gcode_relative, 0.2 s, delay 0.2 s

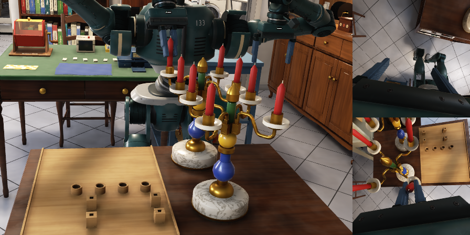R 413 -91 301, 44 10 -89, 18 -98 -2, 15. L 260 282 253, 0 0 -100, 0 -100 0, 110. Base. Camera 1520 -290 543, -91 19 -36, 18 98 7

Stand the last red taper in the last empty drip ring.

T1 G91 G1 X0.0 Y-0.3 Z-6.2 A0.0 B0.0 C0.0 S0.0
